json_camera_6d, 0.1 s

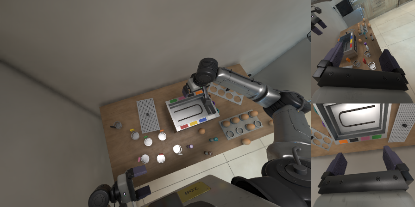R 199 -69 645, 0 34 94, -93 34 -12, 94. L -43 318 512, 94 -21 26, 15 96 23, 94. Base. Camera 901, 0 -34 -94
{"right": {"position": [0.199, -0.069, 0.645], "rotation": [0.362, 0.876, -0.319, -0.932, 0.341, -0.123], "gripper": 0.094}, "left": {"position": [-0.043, 0.318, 0.512], "rotation": [0.301, 0.175, -0.938, 0.147, 0.963, 0.227], "gripper": 0.094}, "base": [0.000, 0.000, 0.000]}

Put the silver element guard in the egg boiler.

{"right": {"position": [0.200, -0.068, 0.645], "rotation": [0.362, 0.875, -0.320, -0.932, 0.341, -0.123], "gripper": 0.094}, "left": {"position": [-0.042, 0.318, 0.512], "rotation": [0.300, 0.175, -0.938, 0.146, 0.963, 0.226], "gripper": 0.094}, "base": [0.050, -0.002, 0.018]}
